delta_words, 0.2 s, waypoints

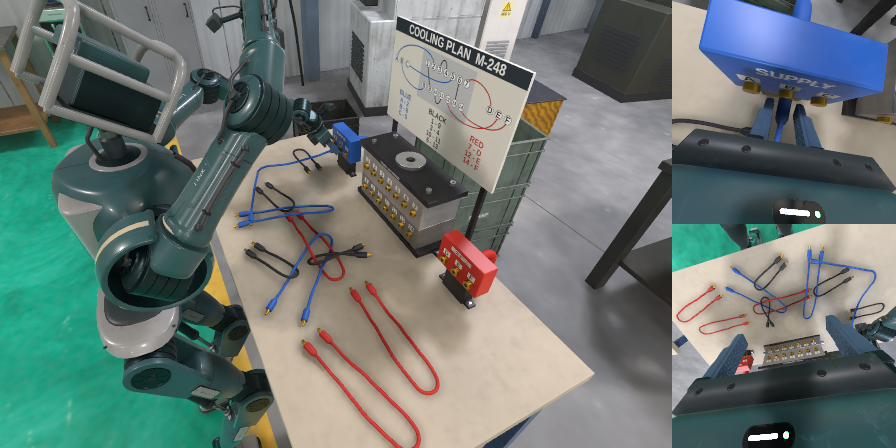R -150 322 806, 0 100 0, -43 0 90, 110. L -2 707 1205, 52 82 24, 42 0 -91, 28. Base. Camera 808, 0 67 75, 100 -1 0

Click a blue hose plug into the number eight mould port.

L left 1 down 1 tipaway 0 B499500500
